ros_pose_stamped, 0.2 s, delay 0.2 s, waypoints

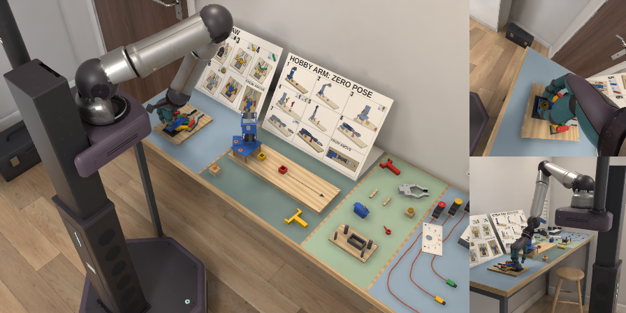R 349 119 62, 0 0 -100, 25 97 0, 25, tips 16 27 125, 23 66 125, 6 67 126, -10 40 66, -22 39 60. Base. Camera -447 -994 1248, 50 49 -72, 67 -74 -3
pose: {position: {x: 0.3491, y: 0.1193, z: 0.0615}, orientation: {x: -0.125, y: -0.992, z: 0.000, w: 0.000}}
gripper: {position: 0.0249}
thumb: {thumb_x: 0.0155, thumb_y: 0.0266, thumb_z: 0.1246}
index: {index_x: 0.0233, index_y: 0.0664, index_z: 0.1253}
middle: {middle_x: 0.0065, middle_y: 0.0666, middle_z: 0.1257}
ring: {ring_x: -0.0100, ring_y: 0.0400, ring_z: 0.0657}
little: {little_x: -0.0216, little_y: 0.0389, little_z: 0.0596}
base: {forward: 0.0000, left: 0.0000, turn_left: 0.000}

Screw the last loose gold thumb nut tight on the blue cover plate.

pose: {position: {x: 0.3537, y: 0.1169, z: 0.0610}, orientation: {x: 0.213, y: -0.977, z: 0.000, w: 0.001}}
thumb: {thumb_x: 0.0154, thumb_y: 0.0267, thumb_z: 0.1246}
middle: {middle_x: 0.0065, middle_y: 0.0665, middle_z: 0.1257}
ring: {ring_x: -0.0101, ring_y: 0.0401, ring_z: 0.0657}
little: {little_x: -0.0213, little_y: 0.0389, little_z: 0.0597}
base: {forward: -0.0002, left: 0.0005, turn_left: 0.000}
